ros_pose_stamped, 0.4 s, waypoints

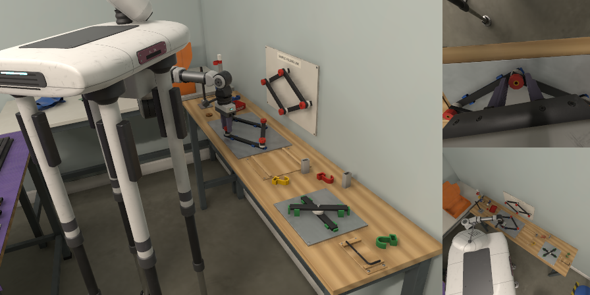R 530 -164 50, 0 -1 -100, 62 79 -1, 37. Base. Camera -803 -767 723, 80 38 -47, 39 -92 -9
pose: {position: {x: 0.5296, y: -0.1636, z: 0.0504}, orientation: {x: 0.325, y: 0.946, z: -0.003, w: 0.001}}
gripper: {position: 0.0370}
base: {forward: 0.0000, left: 0.0000, turn_left: 0.000}

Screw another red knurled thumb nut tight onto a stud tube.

pose: {position: {x: 0.5297, y: -0.1636, z: 0.0504}, orientation: {x: -0.127, y: 0.992, z: -0.004, w: -0.003}}
base: {forward: -0.0002, left: -0.0001, turn_left: 0.000}
